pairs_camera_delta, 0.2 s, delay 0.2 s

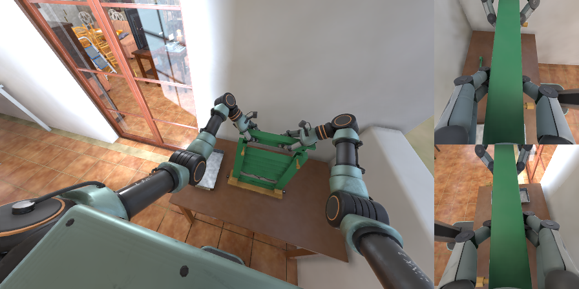R 303 -6 685, -71 26 66, 30 -73 61, 14, tips 0 -15 145, 12 17 146, -12 17 146. L 192 -32 708, 68 61 41, -29 73 -61, 14, tips 0 15 145, 12 -17 146, -12 -17 146. Base. Head 17 50. Camera 980, 0 -64 -77

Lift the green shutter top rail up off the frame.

R: position x=+1 y=-1 z=+0 rotation rx=+0.0 ry=-0.1 rz=+0.0 grip=-14 thumb thumb_x=+0 thumb_y=+20 thumb_z=-10 index index_x=+0 index_y=-17 index_z=-7 middle middle_x=+0 middle_y=-15 middle_z=-6 | L: position x=+1 y=+1 z=+2 rotation rx=-0.1 ry=+0.0 rz=+0.1 grip=-14 thumb thumb_x=+0 thumb_y=-10 thumb_z=-5 index index_x=+0 index_y=+8 index_z=-3 middle middle_x=+0 middle_y=+9 middle_z=-3 | base forward=+0 left=+0 turn_left=+0.0
